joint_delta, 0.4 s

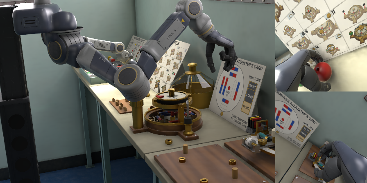R joints 53 75 -44 81 55 -94 8, 574 -372 285, 0 -1 -100, 100 0 0, 34, tips 15 22 124, 24 71 125, 6 72 125, -10 40 66, -21 39 59. L joints 73 77 -99 52 89 -38 -6, 546 585 31, 0 -1 -100, -96 -26 0, 67, tips 15 -6 125, 24 -88 126, 6 -88 125, -10 -41 66, -22 -39 59. Torso joints 613. Base. Camera -53 -1599 588, 25 93 -26, 96 -28 -6

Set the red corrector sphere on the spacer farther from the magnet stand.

R500500500500500500500501t500500500i500500500m500500500r500500500l500500500 L499499500499499501500492t500497500i500504500m500505500r500500500l501500500 B500500500
